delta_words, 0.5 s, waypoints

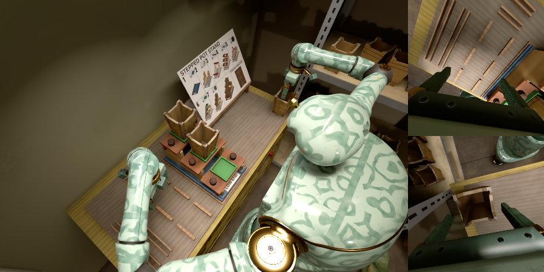R 403 769 811, 0 100 -1, -61 -1 -79, 110. L -185 735 280, 0 100 0, 30 0 95, 110. Base. Camera 1739, -2 82 57, 100 3 0

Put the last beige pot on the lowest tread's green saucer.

R left 1 down 59 tipaway 1 L right 0 B500500500
